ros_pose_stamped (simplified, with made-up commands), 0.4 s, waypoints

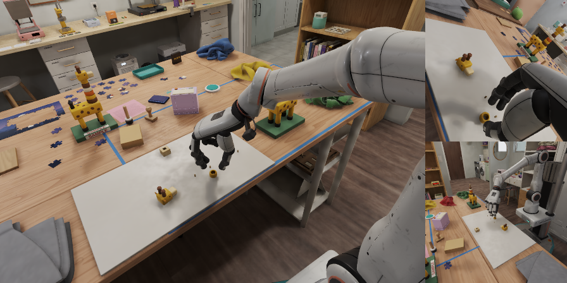R 525 40 65, 3 2 -100, 75 66 4, 34, tips 21 39 177, 34 94 178, 8 94 178, -14 58 94, -30 56 85. Base. Camera 36 286 586, 69 -36 -63, -50 -86 -7
pose: {position: {x: 0.5245, y: 0.0405, z: 0.0654}, orientation: {x: 0.413, y: 0.911, z: 0.016, w: 0.010}}
gripper: {position: 0.0335}
thumb: {thumb_x: 0.0211, thumb_y: 0.0390, thumb_z: 0.1771}
index: {index_x: 0.0338, index_y: 0.0935, index_z: 0.1783}
middle: {middle_x: 0.0084, middle_y: 0.0941, middle_z: 0.1781}
ring: {ring_x: -0.0138, ring_y: 0.0576, ring_z: 0.0939}
little: {little_x: -0.0301, little_y: 0.0558, little_z: 0.0848}
base: {forward: 0.0000, left: 0.0000, turn_left: 0.000}

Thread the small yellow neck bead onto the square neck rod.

pose: {position: {x: 0.5285, y: 0.0431, z: 0.0291}, orientation: {x: 0.417, y: 0.909, z: 0.016, w: 0.006}}
gripper: {position: 0.0338}
thumb: {thumb_x: 0.0210, thumb_y: 0.0382, thumb_z: 0.1771}
index: {index_x: 0.0338, index_y: 0.0936, index_z: 0.1783}
middle: {middle_x: 0.0084, middle_y: 0.0934, middle_z: 0.1780}
ring: {ring_x: -0.0139, ring_y: 0.0576, ring_z: 0.0940}
little: {little_x: -0.0298, little_y: 0.0558, little_z: 0.0849}
base: {forward: 0.0001, left: 0.0000, turn_left: 0.000}
